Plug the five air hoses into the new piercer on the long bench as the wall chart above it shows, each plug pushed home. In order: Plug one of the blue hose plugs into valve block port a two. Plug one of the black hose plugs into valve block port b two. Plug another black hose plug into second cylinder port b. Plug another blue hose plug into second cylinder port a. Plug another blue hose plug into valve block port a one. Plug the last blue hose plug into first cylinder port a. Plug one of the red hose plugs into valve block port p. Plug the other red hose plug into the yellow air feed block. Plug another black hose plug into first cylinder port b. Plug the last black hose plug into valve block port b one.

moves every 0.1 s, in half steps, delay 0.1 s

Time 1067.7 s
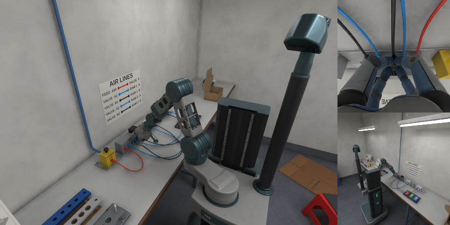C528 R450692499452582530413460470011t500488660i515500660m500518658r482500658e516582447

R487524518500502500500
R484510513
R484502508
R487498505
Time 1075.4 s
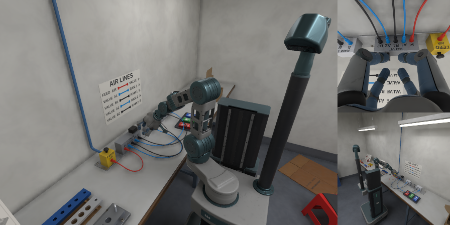C528 R464664493444575535417453469034t500473657i526500658m500526657r473500657e541575427

hold
hold
hold
hold
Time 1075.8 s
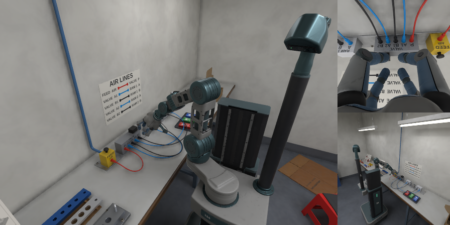C528 R464664494444575535417453469034t500473657i526500658m500526657r473500657e541575427

done
